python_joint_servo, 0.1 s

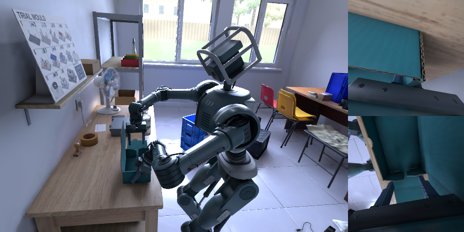R joints 79 34 -86 97 -98 88 -35, 465 -128 107, -1 1 -100, 99 13 -1, 65. L joints 72 29 -104 111 31 -80 100, 464 87 24, 57 6 -82, -8 100 2, 13. Torso joints 358. Base. Camera 370 893 703, -10 -92 -38, -99 9 6
right.servo_j([1.384, 0.600, -1.508, 1.699, -1.716, 1.542, -0.603])
right.gripper.move(0.065)
left.servo_j([1.254, 0.501, -1.822, 1.935, 0.537, -1.391, 1.742])
left.gripper.move(0.013)
torso.move(0.358)
base.move(0.000, 0.000, 0.000)

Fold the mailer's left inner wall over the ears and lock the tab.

right.servo_j([1.394, 0.664, -1.490, 1.761, -1.707, 1.513, -0.835])
right.gripper.move(0.061)
left.servo_j([1.252, 0.500, -1.826, 1.930, 0.528, -1.392, 1.743])
left.gripper.move(0.009)
